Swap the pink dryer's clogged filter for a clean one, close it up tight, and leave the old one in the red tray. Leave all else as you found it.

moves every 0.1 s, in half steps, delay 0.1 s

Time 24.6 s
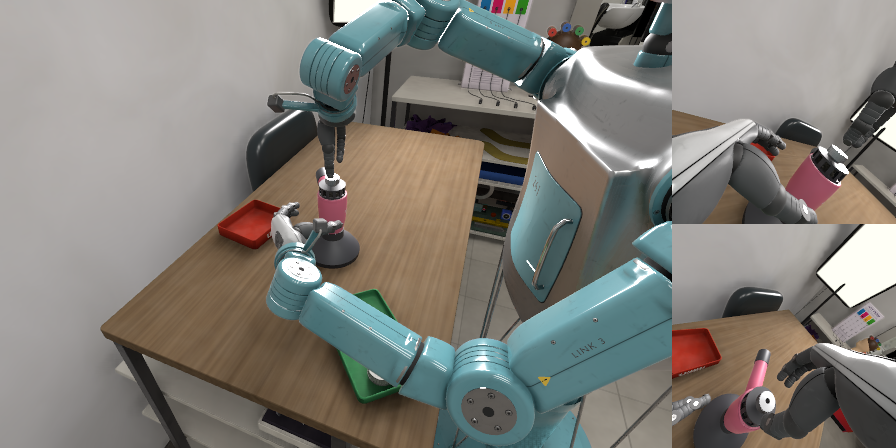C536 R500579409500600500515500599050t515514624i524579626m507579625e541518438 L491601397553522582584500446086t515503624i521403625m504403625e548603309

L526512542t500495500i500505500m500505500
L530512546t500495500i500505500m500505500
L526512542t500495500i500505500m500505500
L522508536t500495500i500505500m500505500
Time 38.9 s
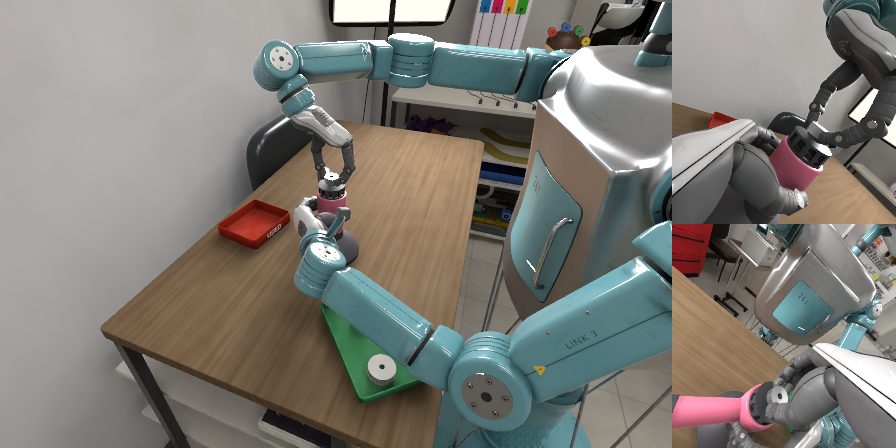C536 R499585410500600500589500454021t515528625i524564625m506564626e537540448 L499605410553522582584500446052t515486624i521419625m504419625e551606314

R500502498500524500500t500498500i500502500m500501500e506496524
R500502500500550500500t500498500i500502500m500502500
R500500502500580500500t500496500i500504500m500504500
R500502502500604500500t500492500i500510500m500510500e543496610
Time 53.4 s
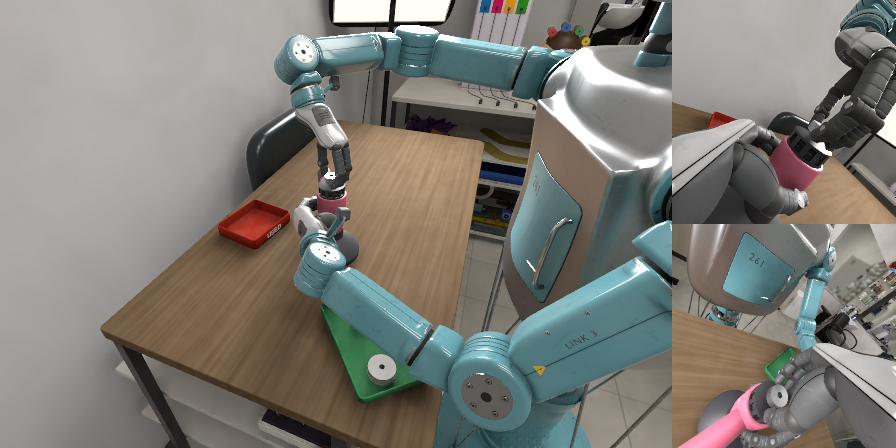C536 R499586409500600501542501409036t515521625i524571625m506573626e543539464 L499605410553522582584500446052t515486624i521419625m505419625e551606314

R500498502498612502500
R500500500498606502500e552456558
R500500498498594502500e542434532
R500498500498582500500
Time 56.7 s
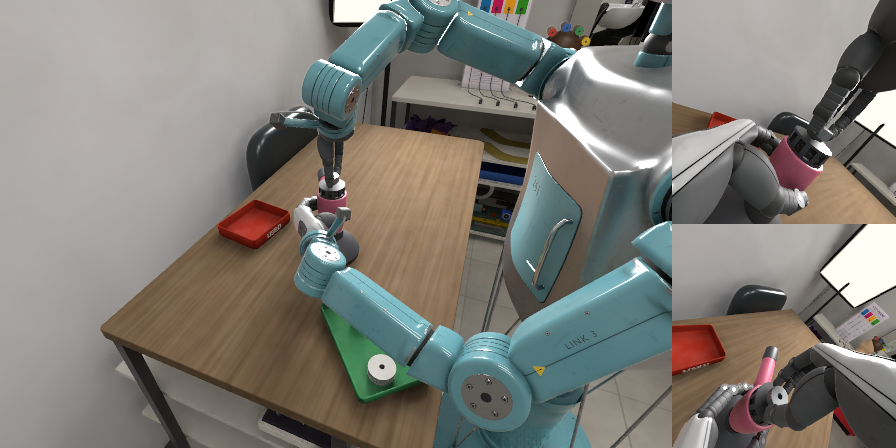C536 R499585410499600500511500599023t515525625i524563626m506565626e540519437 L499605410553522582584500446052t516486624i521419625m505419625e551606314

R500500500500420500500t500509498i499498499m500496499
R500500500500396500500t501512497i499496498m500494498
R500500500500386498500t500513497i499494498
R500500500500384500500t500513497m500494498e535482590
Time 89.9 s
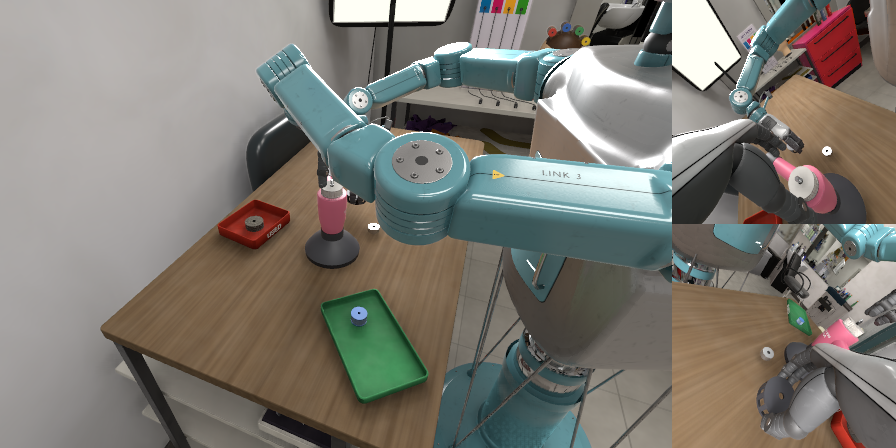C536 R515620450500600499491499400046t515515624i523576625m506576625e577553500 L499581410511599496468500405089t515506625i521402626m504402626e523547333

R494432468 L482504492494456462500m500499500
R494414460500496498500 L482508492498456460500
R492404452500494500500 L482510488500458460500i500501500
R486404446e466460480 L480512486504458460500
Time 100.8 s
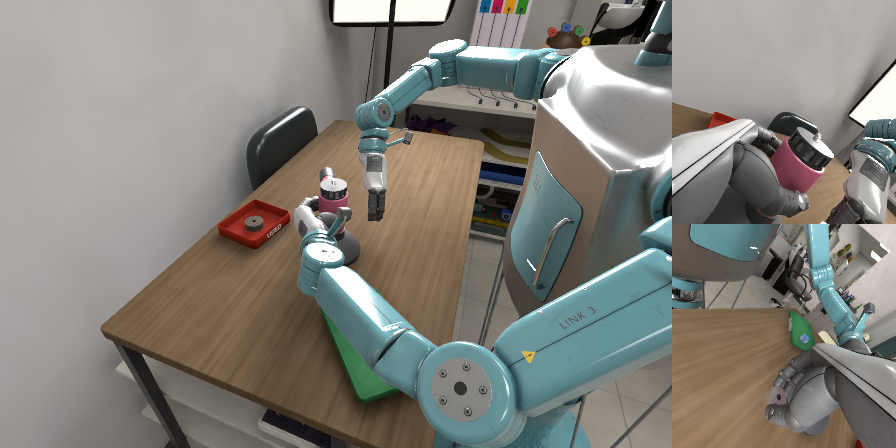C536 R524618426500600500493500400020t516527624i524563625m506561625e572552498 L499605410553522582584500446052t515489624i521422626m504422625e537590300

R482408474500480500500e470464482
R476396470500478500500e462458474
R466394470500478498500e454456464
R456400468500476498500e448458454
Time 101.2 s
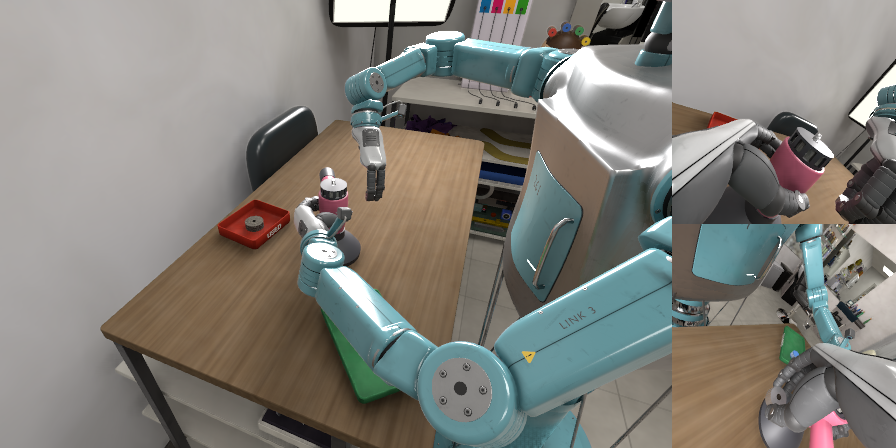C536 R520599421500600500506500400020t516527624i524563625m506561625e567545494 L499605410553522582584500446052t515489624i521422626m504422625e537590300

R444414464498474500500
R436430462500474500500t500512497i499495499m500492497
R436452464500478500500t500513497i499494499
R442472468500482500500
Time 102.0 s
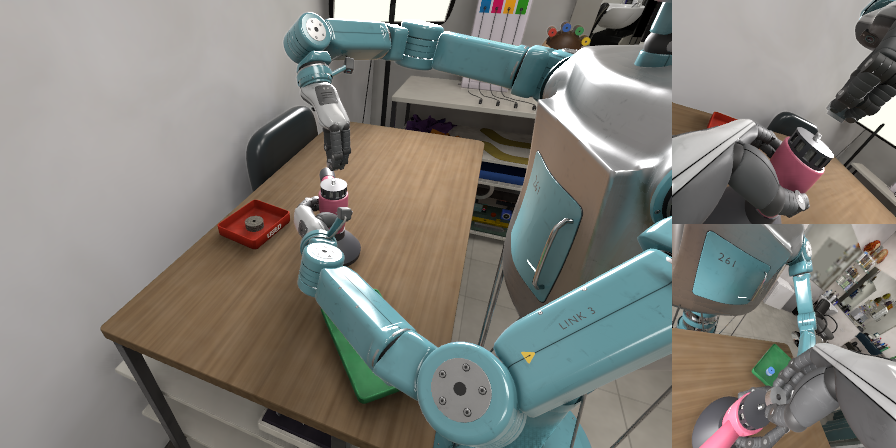C536 R500577409501600499535499406020t516526624i523562625m506561625e545537469 L499605410553522582584500446052t515489624i521422626m504422625e537590300

R498502502
hold
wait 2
R500506500
R500512502
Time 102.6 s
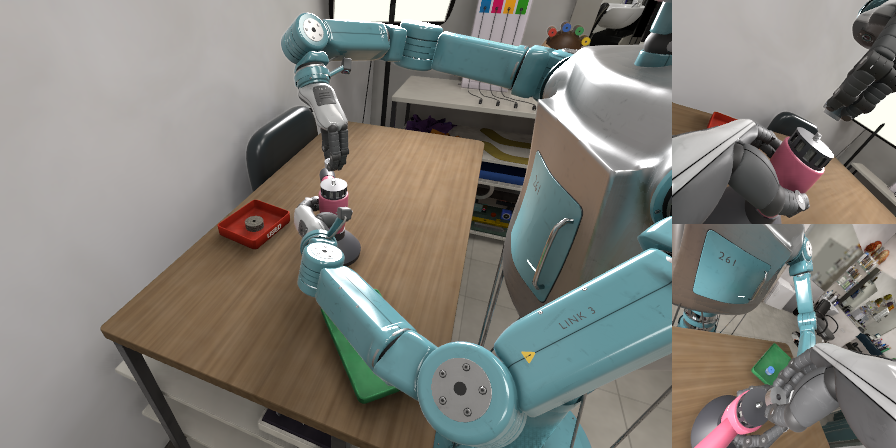C536 R499577409501600500535499406020t516526624i523562625m506561625e545537469 L499605410553522582584500446052t515489624i521422626m504422625e537590300

R502520502
R502524502
R500524502
R500524502e502504504
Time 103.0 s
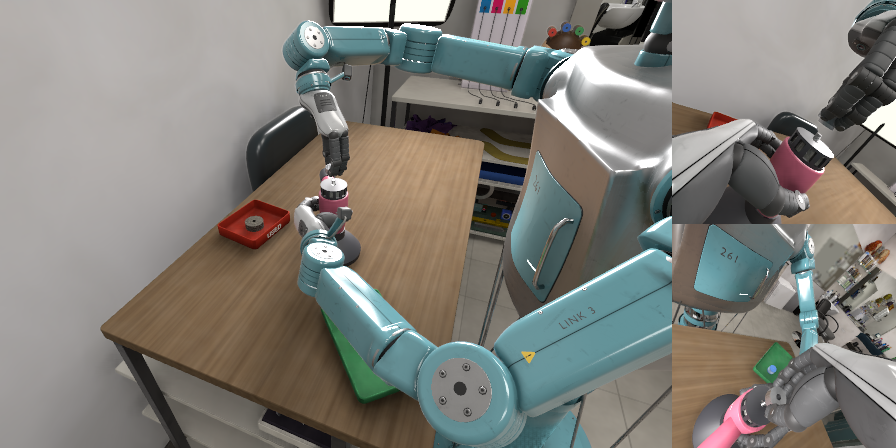C536 R499580409501600499535499406020t516526624i523562625m506561625e545539470 L499605410553522582584500446052t515489624i521422626m504422625e537590300

R500520500
R500512500
R498508500
R498506500
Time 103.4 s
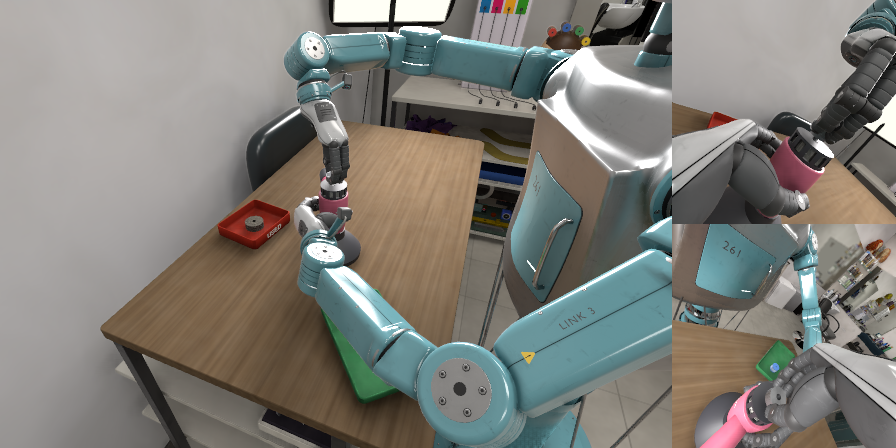C536 R500584409501600500535499406020t516526624i523562625m506561625e545540470 L499605410553522582584500446052t515489624i521422626m504422625e537590300

hold
hold
R498502500500522500500
R498502500500548500500
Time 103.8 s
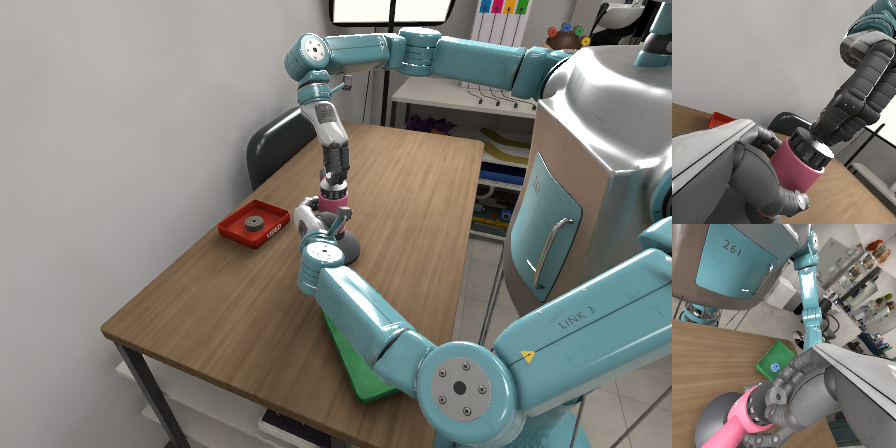C536 R500585409501600499533499406020t516526624i524562625m506561625e545540470 L499605410553522582584500446052t515489624i521421626m504422626e537590300

R498504502502576500500e542480558
R498504502502596500500
R498502502500598502500e546454548
R498502502498590502500
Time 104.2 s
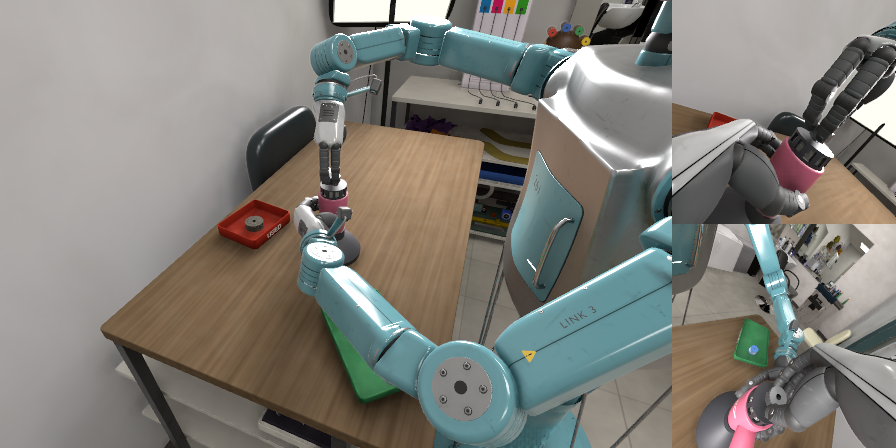C536 R499585409500600501476501403020t516526624i524562625m506561625e553536480 L499605410553522582584500446052t515489624i521421626m504422626e537590300

R498502502498584500500e526440512
R498502502498580500500
R498502500500578500500e508436480
R500502500500582500500
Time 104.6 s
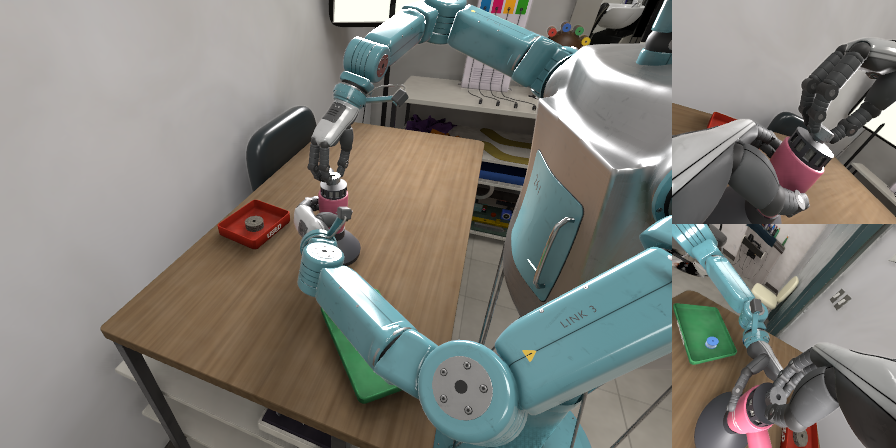C536 R499585409500600500425500434020t516526624i524562625m506561625e559524483 L499605410553522582584500446052t515489624i521421626m504422626e537590300

R500502500500588500500e488458462 Lt502462490
R500502502498592500500
R500502500498600500500e468468432
R500502500500606498500
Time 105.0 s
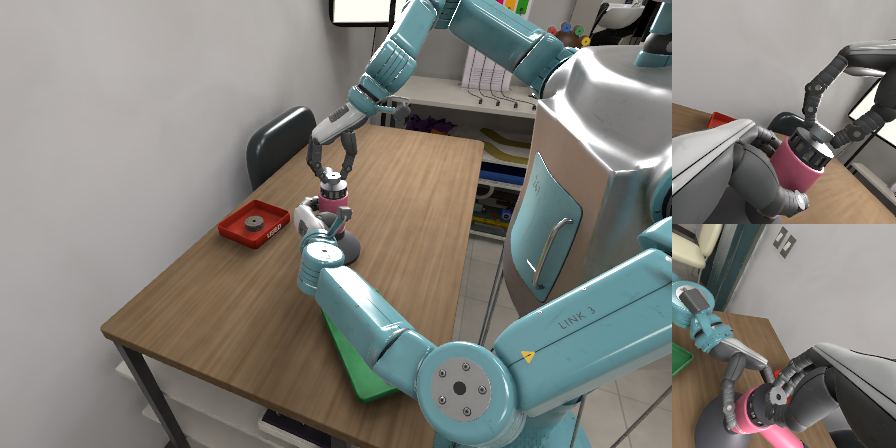C536 R499585410500600499400500493020t515526624i524562625m506561625e557515476 L499605410553522582584500446052t515488624i521421626m504422626e537590300

R500502500500610498500
R500502500500610500500e459494404
R500502500500610500500
R502502498500610498500e467512410
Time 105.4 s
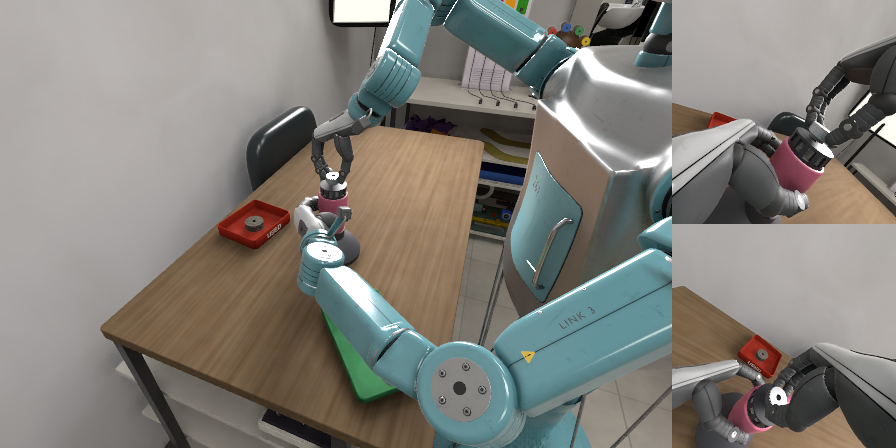C536 R499585410500600499425500567020t515526624i523562625m506561625e549511458 L499605410553522582584500446052t515488624i521421626m504421626e537590300

R502502498500610498500
R502502498500604498500
R502502498500588498500
R502502498500566498500
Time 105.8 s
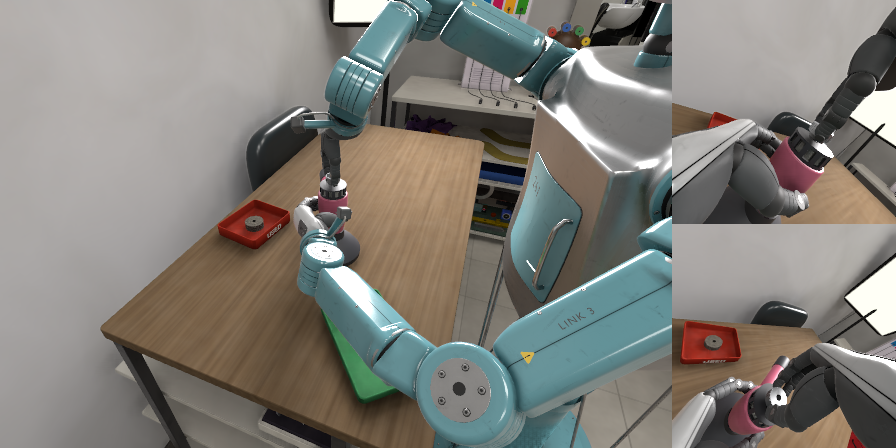C536 R499585410500600500493500600020t515526624i523562625m506561625e543515442 L499605410553522582584500446052t515488624i521421626m504421626e536590300

R502502498500534498500e494510478
R500502498500510500500
hold
hold
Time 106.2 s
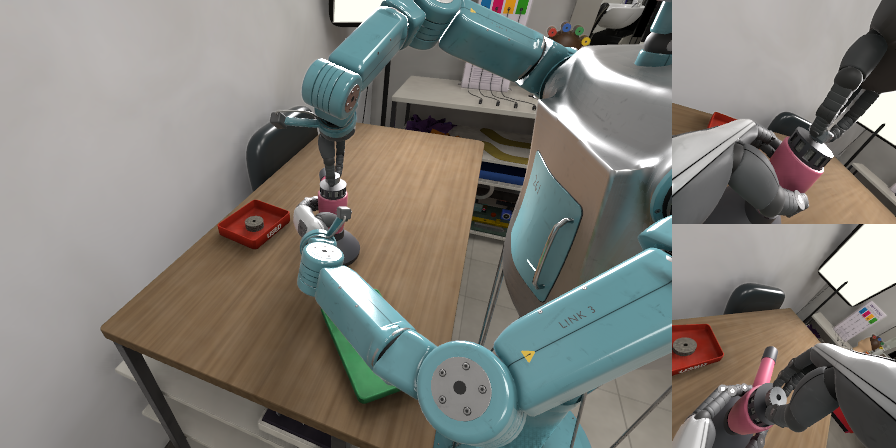C536 R500585410500600500515500599020t515526624i523562625m506561625e541518437 L499605410553522582584500446052t515488624i521421626m504421626e537590300

R500500498t500509498i500497499m500494498
R500500498500500500500t500502500i500499500m500499500
R500500496t500499500i500501500m500501500
R498502496500496500500t500498500m500501500
R498502496500476500500t500498500i499502500m500501500
R498502496500450500500t500497500i500502500m500502500
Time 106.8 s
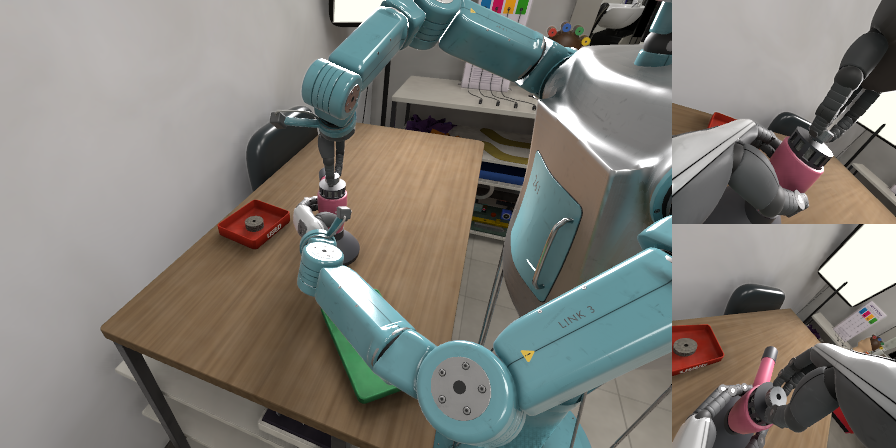C536 R499585410500600500514500599023t515525625i524564626m506563626e541518436 L499605410553522582584500446052t515488624i521421626m504421626e537590300

R498500498500420500500t500494500i500508500m500509500
R498502500500396500500t500493500i500512499m500514499e524466562
R498500500500384500500t500496500i500510500m500513499
R500500500500382498500i500504500m500505500
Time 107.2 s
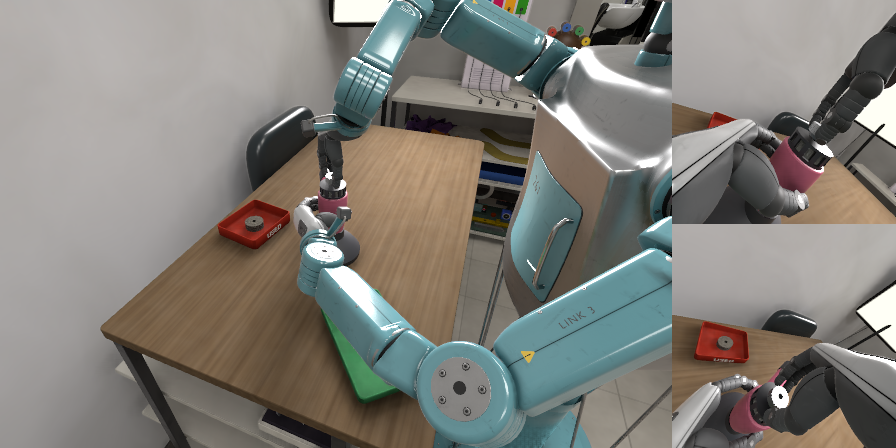C536 R499585409499600500461499592036t515520625i524571626m506571626e544513445 L499605410553522582584500446052t515488624i521421626m504421626e537590300

R500500500500384498500m500499500e537494596
R500500500500384500500
R502500500500384500500e545518600
R500500502500386498500
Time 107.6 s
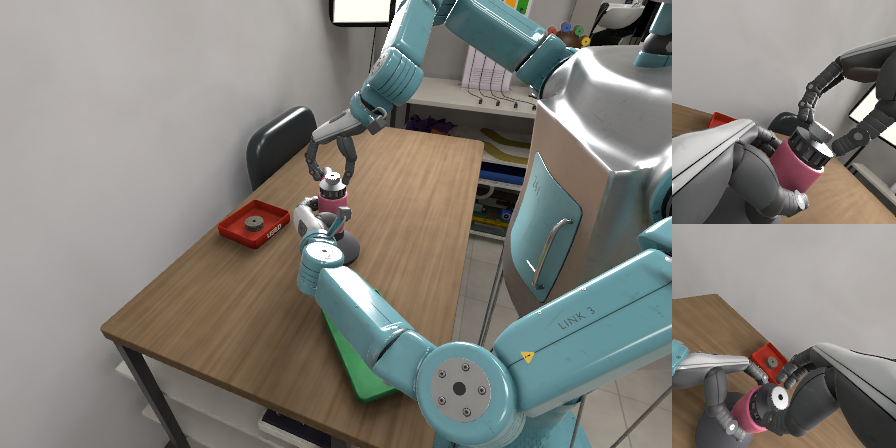C536 R499585409500600500404500529042t515518625i524575626m506576625e552511465 L499605410553522582584500446052t515488624i521421626m504421626e536590300

R498500502500400500500e536516562
R498500502498416500500
R498500500500424500500
R498500502500426500500e500546526
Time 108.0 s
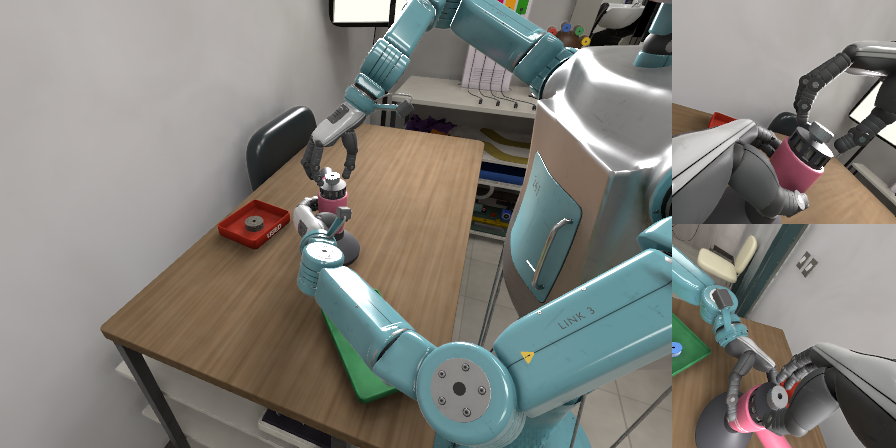C536 R499585409500600500410500456042t515518625i524575626m506575625e559515479 L499605410553522582584500446052t515488624i521421626m504421626e537590300

R498500502500426500500
R500502502500426500500
R500502500502420500500
R500502500502410498500
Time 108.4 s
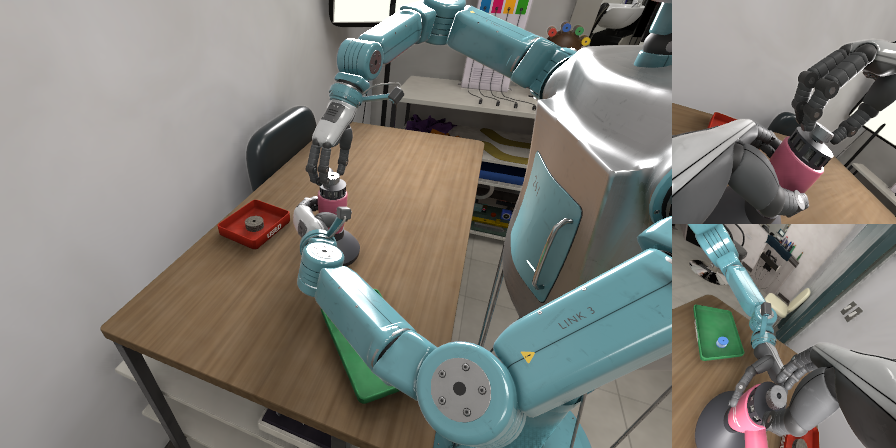C536 R499585409499600500445500416042t515518625i524575626m506575625e558526483 L499605410553522582584500446052t515488624i521421626m504421626e537590300

R500500500500402498500
R500500500500394500500
R500502498500386500500e441524412
R500502498502382500500
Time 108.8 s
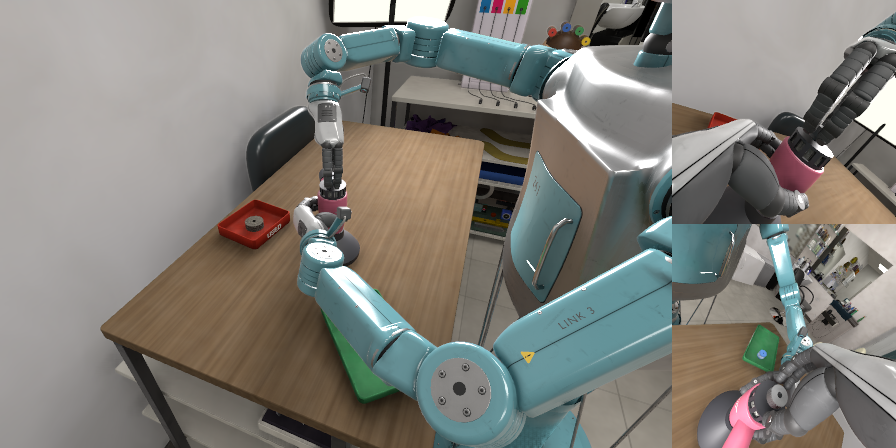C536 R499585410500600500513500401042t515518625i524575626m506575625e549537475 L499605410553522582584500446052t515488624i521421626m504421626e537590300

R500500498502386500500
R500500500502404500500
R500500500502430502500e477492424
R500498502504462502500
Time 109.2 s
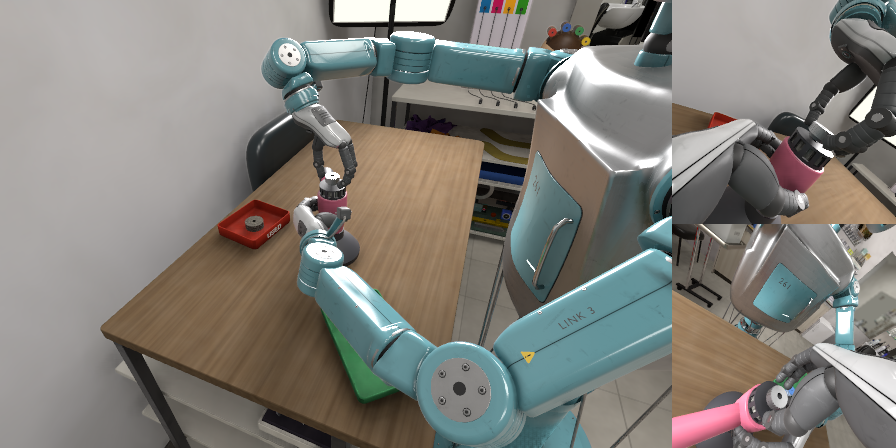C536 R499585409500600499580499440042t515518625i524575626m506575625e539540453 L499605410553522582584500446052t515488624i521421626m504421626e537590300

R498498502
hold
hold
Rt501505500i500496500m500496500
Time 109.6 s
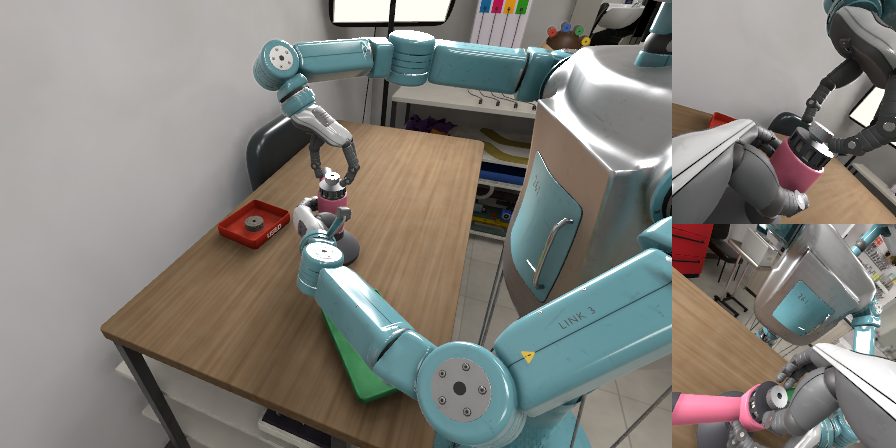C536 R499585409500600500589500454042t515518625i524575626m506575625e537539448 L499605410553522582584500446052t515488624i521421626m504421626e537590300

R500498500i500494500m500495500
R500500500t500506500m500495500
R500502500t500505500i500494500m500495500
Rt500505500i500494500m500495500
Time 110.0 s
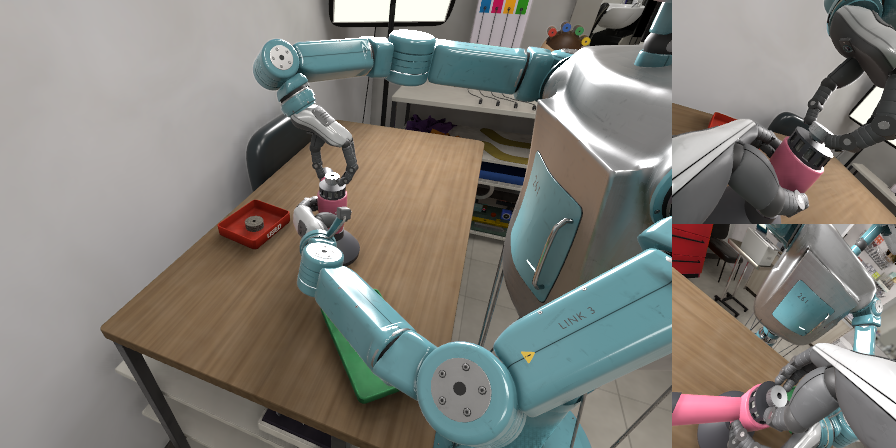C536 R499585409500600501589501454032t515523625i524570626m506570625e537539448 L499605410553522582584500446052t515488624i521421626m504421626e537590300

Rt500505500i500494500m500495500
Rt500505500i500494500m500495500
R500500500500504500500t500501500i500499500m500495500
R500502500500524500500t500502499i500497499m500499500
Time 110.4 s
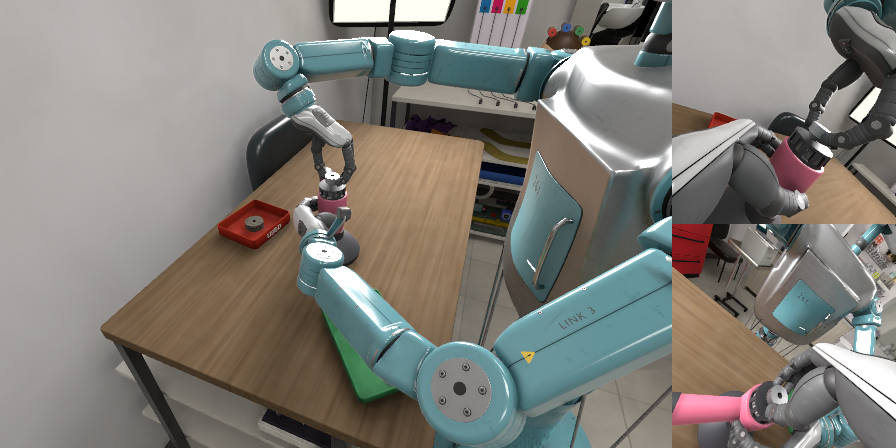C536 R499585409500600501589501454023t515527625i524565626m506565626e537539448 L499605410553522582584500446052t515488624i521421626m504421626e537590300

R500502502498550500500t500507498i499495498m500498499
R498502502498580502500t501512497i499493498m500496498e527498588 Lt504463491i499525494m501514496
R498502500500606502500t501514496i499492498m500494497
R498500500500618500500e557486612
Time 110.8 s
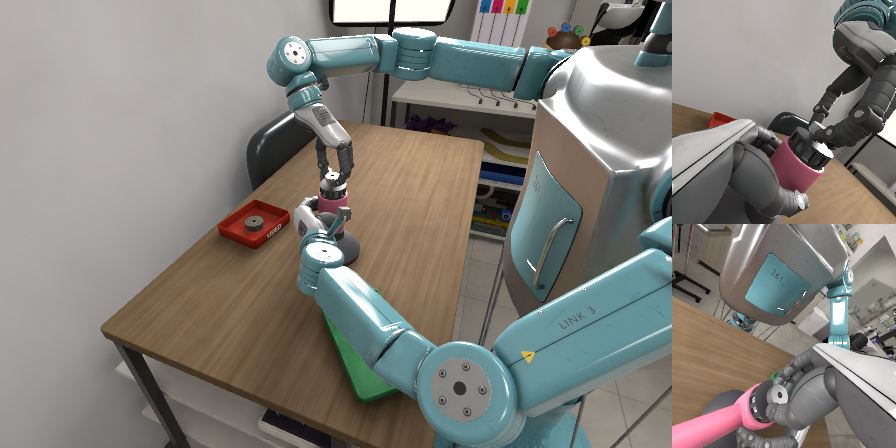C536 R499585409499600501560501420021t515529624i524565626m506564625e541539459 L499605410553522582584500446052t515488624i521421626m504421626e537590300

R498500500498618500500i498492498
R498500500496612502500
R498500500496606502500e552452556
R498500498498594502500e540430528
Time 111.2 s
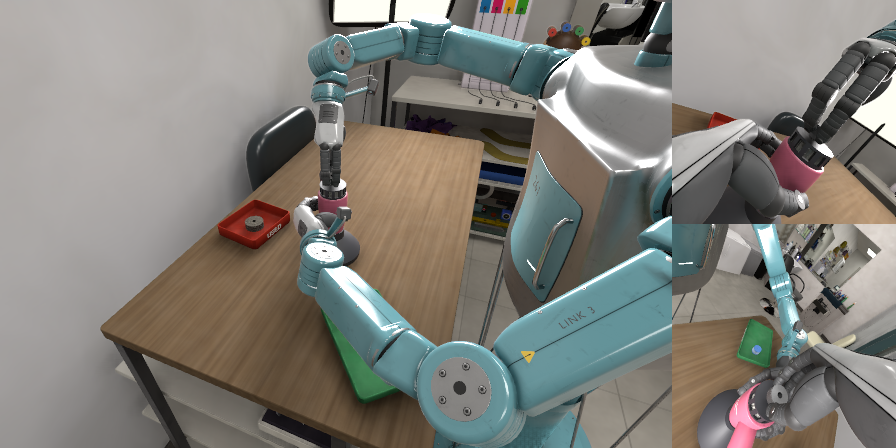C536 R499586410500600501481501402020t515529624i524564626m507564625e552535479 L499605410553522582584500446052t515488624i521421626m504421626e537590300

R498500498498582500500
R498498498498576500500
R498500500498574500500
R498500500498574500500e502466484
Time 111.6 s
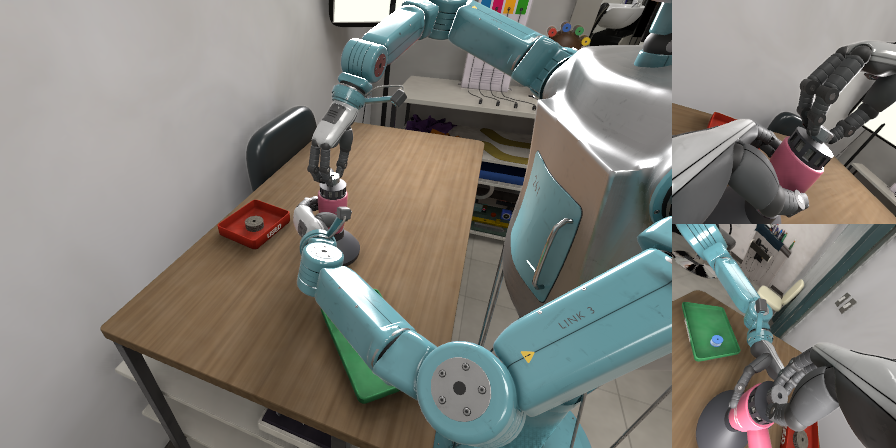C536 R499586409500600501428501430020t515528624i524564626m507564625e559521482 L499605410553522582584500446052t515488624i521421626m504421626e537590300

R498500500498576500500
R498500498500582502500
R498500498500594502500
R496498500498608502500e463470422
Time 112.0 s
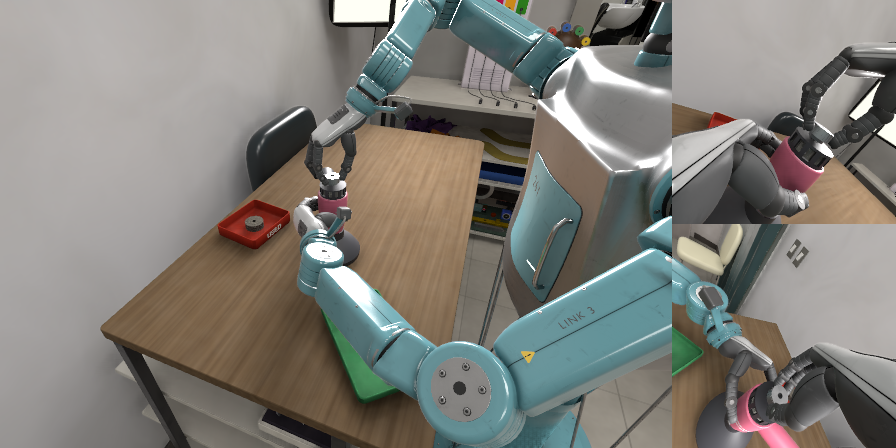C536 R499586409500600501402500481020t515528624i524564626m507564625e558515477 L499605410553522582584500446052t515488624i521421626m504421626e537590300

R496498500498616500500
R496500500500618500500
R498500500500620500500e459500396
R500500500500620500500
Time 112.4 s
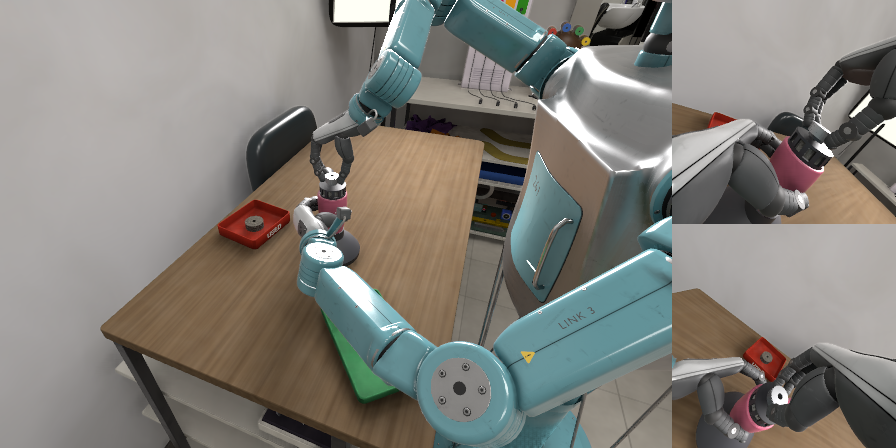C536 R499586410500600500420500560021t514527624i524563625m507563624e549511459 L499605410553522582584500446052t515488624i521421626m504421626e537590300

R500500500500620500500t504514497m499496499
R500500500500614500500e473528422
R500500500500596500500
R500500498500570500500
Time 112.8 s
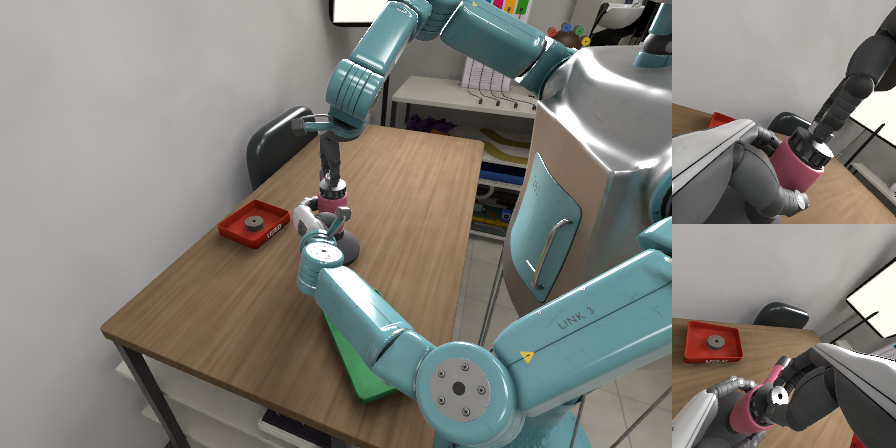C536 R499586410499600500491500600020t514528624i524563626m506563625e543515441 L499605410553522582584500446052t515488624i521421626m504421626e536590300

R500500500500538500500
hold
hold
R498498500498500498500t503513497i499494498
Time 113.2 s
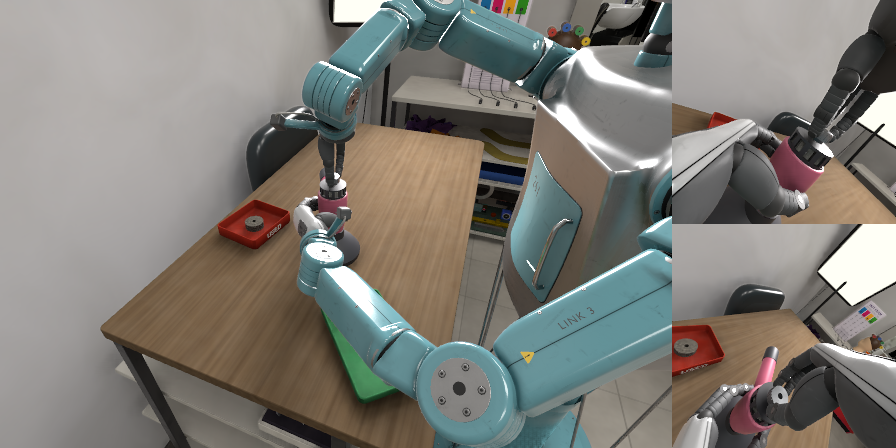C536 R499586410499600501515499599020t515528624i524563626m506564625e541518436 L499605410553522582584500446052t515488624i521421626m504421626e537590300

Rt501506499i500497499m500498499
Rt500499500i500501500m500501500
R500500500498496498500t500499500
R500500498498476498500t500498500i500502500m500502500
